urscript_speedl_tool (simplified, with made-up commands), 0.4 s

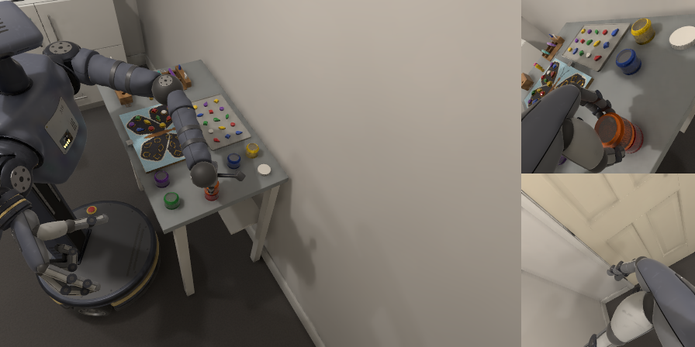R -225 593 250, 89 41 18, 5 31 -95, 96, tips 15 -12 123, 24 105 124, 6 106 125, -10 40 66, -21 39 60. L -60 954 664, 1 100 0, 5 0 -100, 42, tips 15 -18 124, 24 -74 125, 6 -74 125, -10 -42 56, -22 -42 51. Base. Camera 1021, 9 79 60, 99 -11 0

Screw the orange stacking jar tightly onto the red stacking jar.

right: speedl(in_tool([0.000, 0.000, 0.000, 0.00, 0.00, 0.00]), a=5)
right: rq_move(0)
right: set_thumb([0.000, 0.000, 0.000])
right: set_index([0.000, 0.000, 0.000])
right: set_middle([0.000, 0.000, 0.000])
right: set_ring([0.000, 0.000, 0.000])
right: set_little([0.000, 0.000, 0.000])
left: speedl(in_tool([0.002, 0.001, 0.010, -0.01, 0.00, 1.68]), a=5)
left: rq_move(184)
left: set_thumb([0.000, 0.000, 0.000])
left: set_index([0.000, 0.000, 0.000])
left: set_middle([0.000, 0.000, 0.000])
left: set_ring([0.000, 0.000, 0.000])
left: set_little([0.000, 0.000, 0.000])
set_base([0.000, 0.000, 0.000])
